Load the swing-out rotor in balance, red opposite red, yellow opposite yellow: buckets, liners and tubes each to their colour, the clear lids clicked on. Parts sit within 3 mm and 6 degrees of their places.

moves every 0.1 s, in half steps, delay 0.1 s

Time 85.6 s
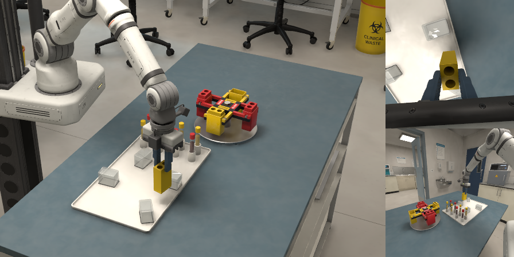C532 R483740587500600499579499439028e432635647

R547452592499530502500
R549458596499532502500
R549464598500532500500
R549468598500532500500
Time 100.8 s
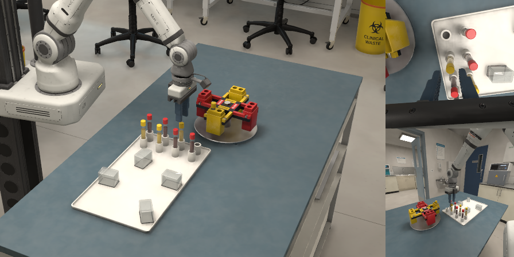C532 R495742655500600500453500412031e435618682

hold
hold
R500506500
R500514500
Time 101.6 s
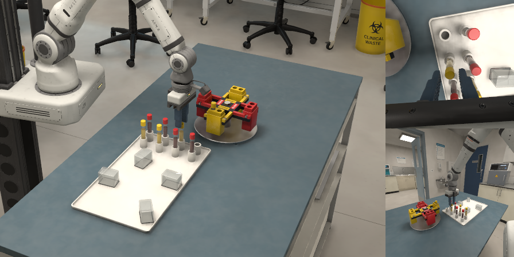C532 R494747655500600500453500412031e438620681

R500508500
hold
hold
R500500500500500500482
hold
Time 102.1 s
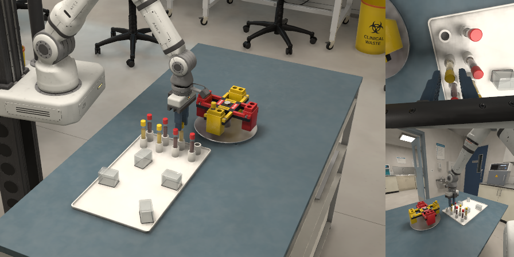C532 R495750655500600500453500412031e439622680

hold
hold
hold
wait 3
R500482500
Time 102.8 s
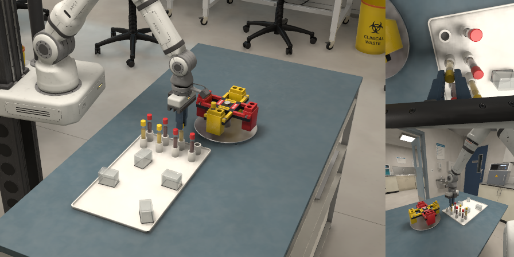C532 R495750655500600500453500412016e439622680

R500458500
R502426501
R503402505
R519394521
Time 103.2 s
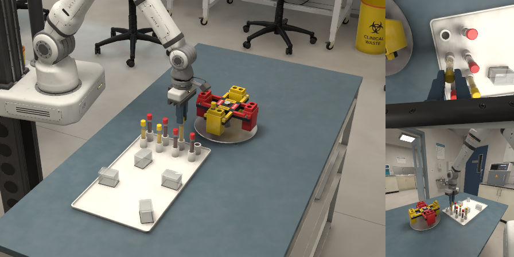C532 R495742655500600500453500412016e435618682

R537402540
R555420557
R566434568
R572448576
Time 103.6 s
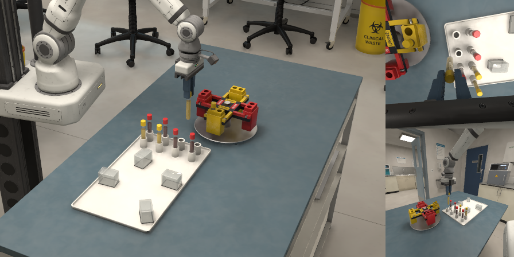C532 R502722662500600500453500412016e429613689

R576458581
R579470584
R582476583
R580484585
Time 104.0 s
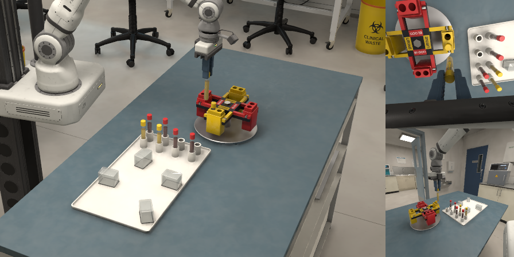C532 R517713679500600500453500412016e435615695

R580490585
R580498585
R580506585
R574520577
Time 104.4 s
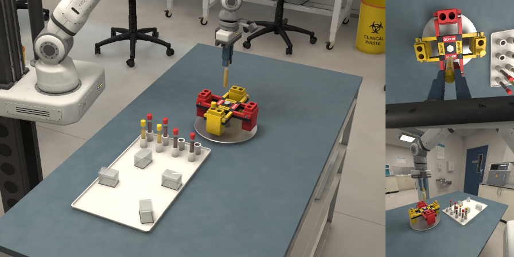C532 R534710696500600500453500412016e446623702

R561530564
R539532541
R518526519
R505516507
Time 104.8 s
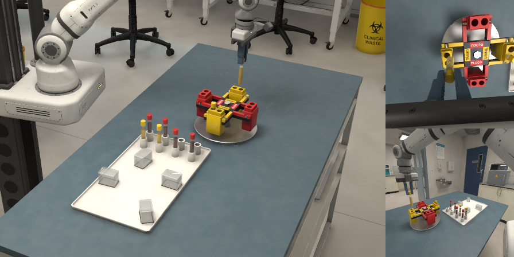C532 R547716710499600500453500412016e457633708

R502508501
hold
R498500499
hold
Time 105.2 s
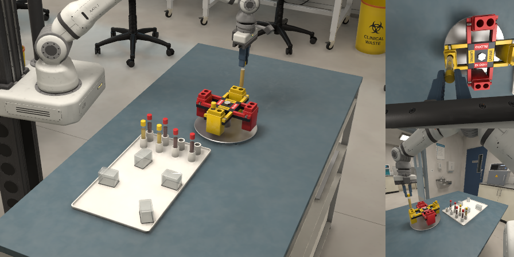C532 R548718711500600500453500412016e458635708

hold
R500506500
R498514499
R497518500
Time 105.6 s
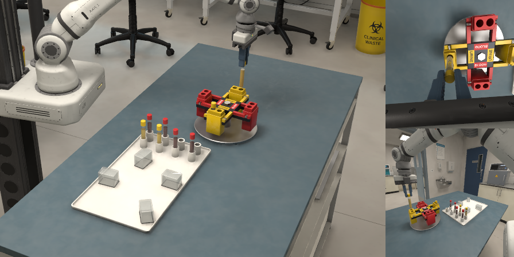C532 R547718711500600500453500412016e458635708

R500520500
R500536500
R500558500
R498572499
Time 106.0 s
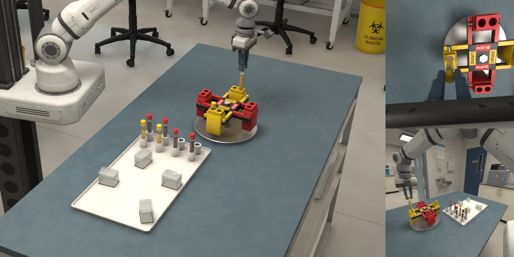C532 R547723711500600500453500412016e459636708

R500572500
R499556502
R499538502
R498518499
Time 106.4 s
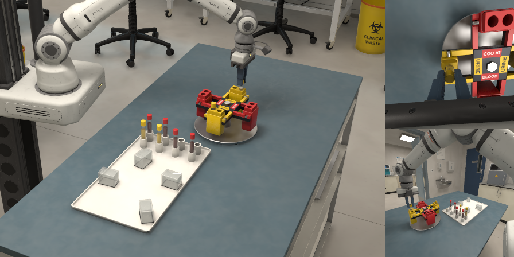C532 R547738711500600500453500412016e463640708

R498508499
hold
hold
hold
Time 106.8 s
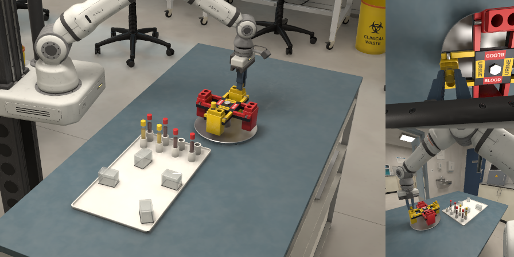C532 R547740710500600500453500412016e464641708

R500500500500500500511
hold
hold
hold
hold
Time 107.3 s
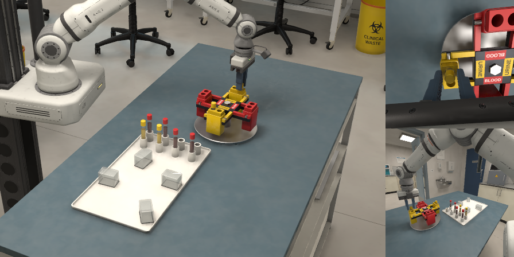C532 R547740710500600500453500412027e464641708

hold
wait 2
R500482500
R498464499
R494444495
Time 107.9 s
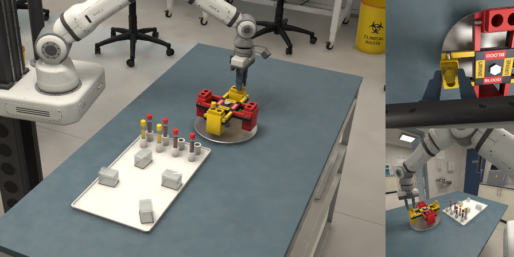C532 R547739710500600500453500412027e463641708

R483440486500500500504
R456450465
R430472444
R417490431
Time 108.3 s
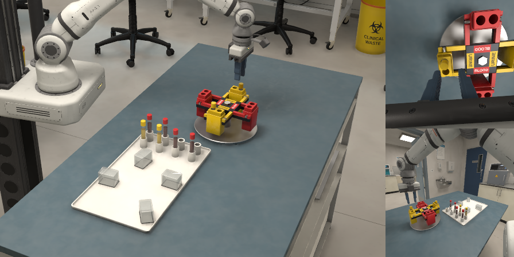C532 R545729709500600500453500412029e458634706

R415500427
R414506428
R414506428
R414508428
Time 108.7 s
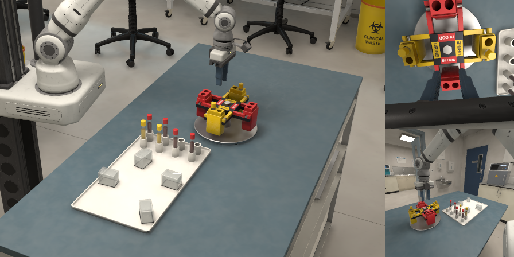C532 R528728694500600500453500412031e446623700

R414512428
R415516430
R415516430
R415518430
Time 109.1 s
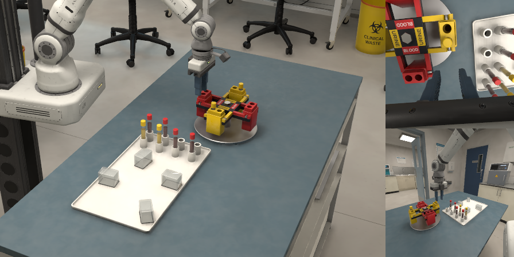C532 R508731678501600500453501412031e436616694

R417520428
R417524428
R417526431
R425528437
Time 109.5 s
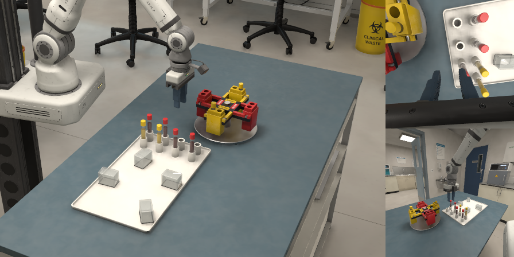C532 R493734665501600500453501412031e428613688

R437528447
R456524465
R477518481
R491512492
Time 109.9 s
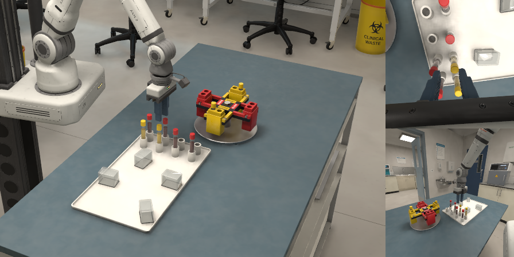C532 R478741652500600500453501412031e424612682

hold
R498502499
hold
hold
hold
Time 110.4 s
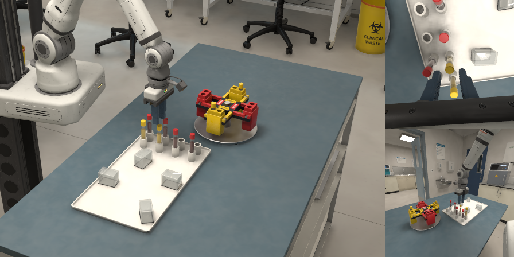C532 R476742651500600500453500412031e425613681

R500506500
R500516500
R500528500
R502536501
R500530500
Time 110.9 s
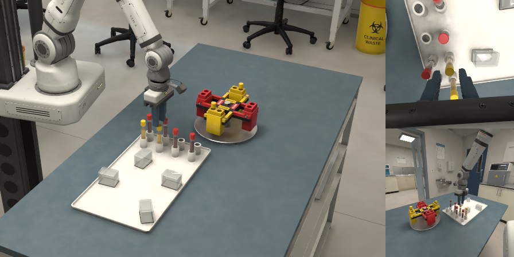C532 R476745651500600500453500412031e427614680

R500520500
R500510500
hold
hold
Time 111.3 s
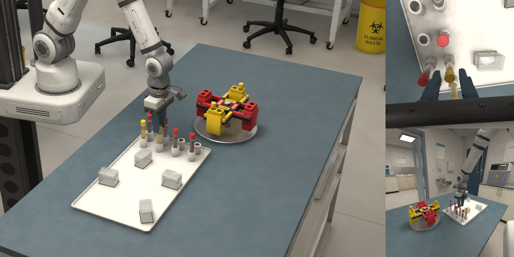C532 R476750651500600500453500412031e430616678

R500498500500500500482
hold
hold
hold
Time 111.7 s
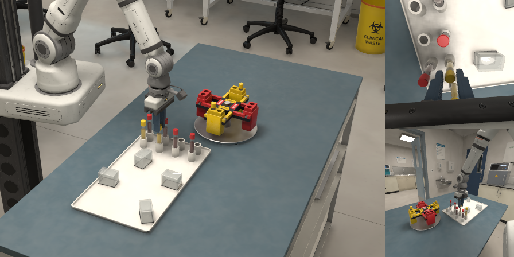C532 R476750651500600500453500412018e430616678

hold
hold
R500484500500500500496
R500462500
R498430499
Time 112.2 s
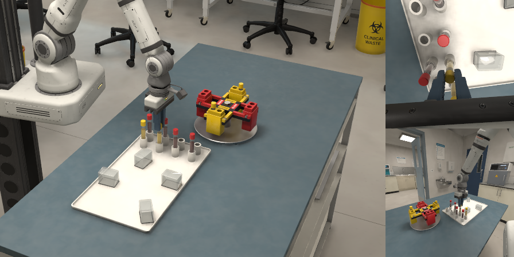C532 R477749651500600500453500412016e429616679

R502408501
R524402509
R551410520
R573426528
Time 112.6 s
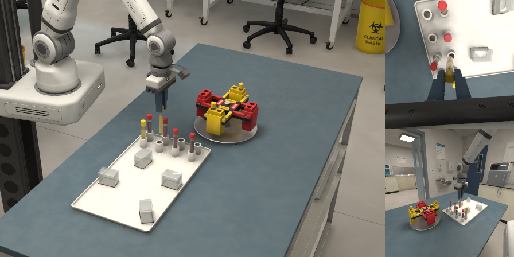C532 R479730652500600500453500412016e420610685

R583436534
R591444537
R595450538
R598456538
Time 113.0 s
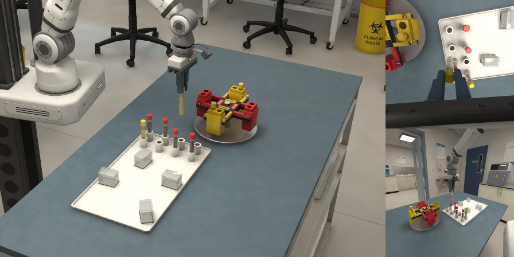C532 R497717659500600500453500412016e422610689

R600462539500502500500
R601472540
R598488540
R576518530
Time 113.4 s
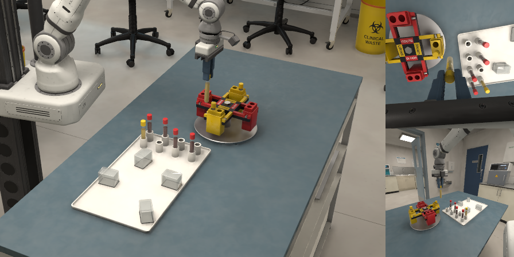C532 R515710666499600500452499412016e434616691

R547540518
R521542506
R504530501
R497516500
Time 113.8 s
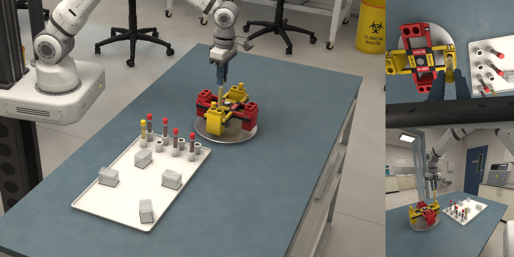C532 R527716671499600500452500412016e443622691

R497508500
hold
hold
hold
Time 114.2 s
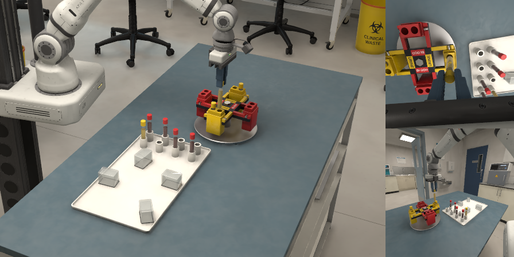C532 R526718671500600500452500412016e444623691

R500506500
R502512501
R502518501
R502522501
R498538499501500498500
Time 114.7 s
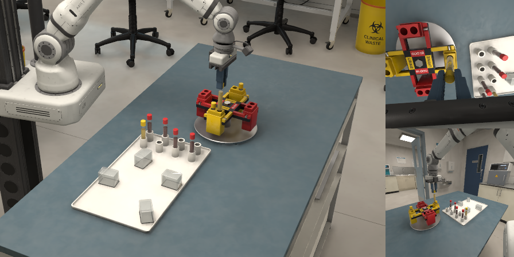C532 R527720671500600500452500412016e445623691

R498556499
R498570499501500498500
R500572500
R500558500
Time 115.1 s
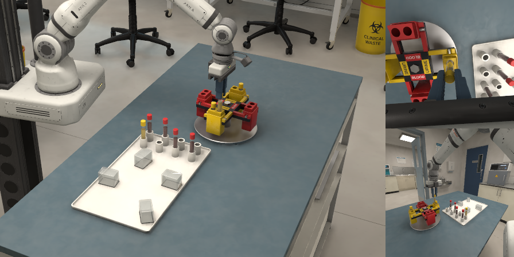C532 R527731671500600501452501412016e448626690

R500538500
R497518500
R497508500
hold
